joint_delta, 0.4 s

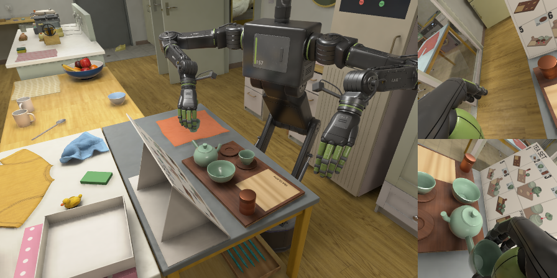R joints 84 58 -97 121 61 -49 35, 442 -146 899, -1 1 -100, 79 62 0, 49, tips 15 15 124, 21 79 125, 4 80 126, -12 73 122, -28 75 109. L joints 73 78 -68 105 71 -63 30, 498 405 977, 0 -1 -100, -100 -1 0, 96, tips 15 12 123, 21 -104 125, 4 -106 126, -12 -107 122, -28 -104 102. Torso joints 402. Base. Camera 1184 562 1444, -65 -55 -52, -63 78 -3

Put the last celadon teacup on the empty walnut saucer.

R517380509529532480467486t501519497i500487498m500492499r500500500l500500500 L497501498500498505501500t500500500i500498500m500500500r500501500l500501500 T503 B500500500
